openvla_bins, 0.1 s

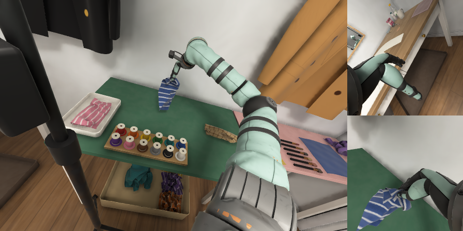R -6 -181 657, -45 66 60, 1 -66 75, 0, tips 12 30 105, 18 40 105, 5 40 105. L -608 114 140, -26 73 63, 86 47 -19, 81, tips 13 10 103, 18 -89 104, 3 -89 105. Base. Head -55 30. Camera 498, 26 -73 -63

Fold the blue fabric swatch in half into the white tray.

128 129 126 128 128 128 0 128 128 128 128 128 128 128 128 128 128 128 128 128 128 128 255 128 128 128 128 128 128 128 128 128 128 128 128 128 128
